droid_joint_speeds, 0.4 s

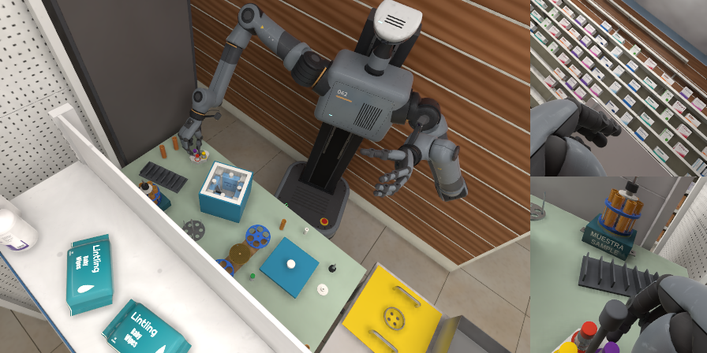R joints 92 129 -148 111 7 1 100, 371 -550 46, 9 20 -98, 92 -39 1, 12, tips 17 27 124, 25 66 125, 6 44 74, -13 40 66. L joints 19 47 9 143 -142 52 -71, 485 81 474, 49 -87 -1, -85 -48 -21, 96, tips 17 13 122, 29 -106 123, 6 -107 125, -18 -107 121. Torso joints 540. Camera 1035 -56 1049, -56 -14 -82, -40 91 12

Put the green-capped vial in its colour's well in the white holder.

[-1.33, 0.04, 1.36, 0.06, 0.00, 0.32, 0.38, 0.74, 0.000, -0.022, 0.000, 0.003, 0.020, 0.000, 0.000, 0.000, 0.000, 0.000, 0.000, 0.000, 0.00, 0.00, 0.00, 0.00, 0.00, 0.00, 0.00, 0.00, 0.000, 0.000, 0.000, 0.000, 0.000, 0.000, 0.000, 0.000, 0.000, 0.000, 0.000, 0.000, 0.000]
